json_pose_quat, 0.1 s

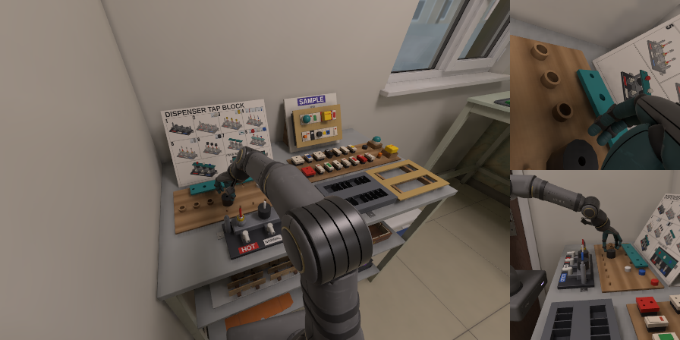R 517 147 51, 0 0 -100, 78 62 0, 50, tips 13 8 104, 18 70 105, 3 70 105. Camera 24 142 538, 77 -15 -62, -20 -98 0
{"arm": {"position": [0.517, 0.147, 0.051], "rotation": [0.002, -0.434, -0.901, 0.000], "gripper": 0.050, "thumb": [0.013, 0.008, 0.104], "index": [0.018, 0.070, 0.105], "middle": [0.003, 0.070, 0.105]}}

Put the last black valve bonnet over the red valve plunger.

{"arm": {"position": [0.517, 0.146, 0.035], "gripper": 0.041, "thumb": [0.013, 0.013, 0.104], "index": [0.018, 0.065, 0.105], "middle": [0.003, 0.065, 0.105]}}
